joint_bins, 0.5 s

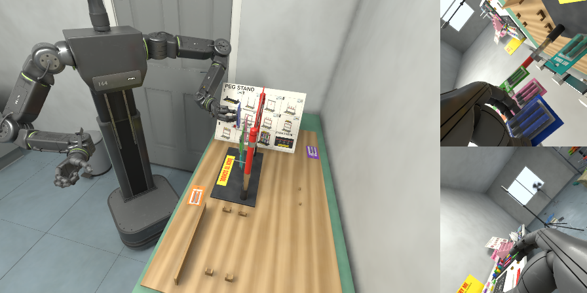R joints 2 43 -36 121 123 65 0, 513 -248 230, 95 31 7, 31 -95 0, 54, tips 12 6 105, 20 73 105, 5 72 105, -8 34 55, -18 32 50. L joints 77 76 -118 127 -47 -68 31, 509 344 257, 76 65 7, -65 76 0, 32, tips 13 -15 105, 20 -60 105, 5 -60 105, -9 -36 47, -18 -35 43. Torso joints 808. Base. Camera 1122 -192 706, -64 48 -60, 58 82 4

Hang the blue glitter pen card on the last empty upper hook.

128 128 128 128 128 128 128 171 128 128 128 128 128 128 128 128 128 128 128 128 128 128 128 130 129 130 123 131 136 132 54 128 128 128 128 128 128 128 128 128 128 128 128 128 128 128 128 128 128 128
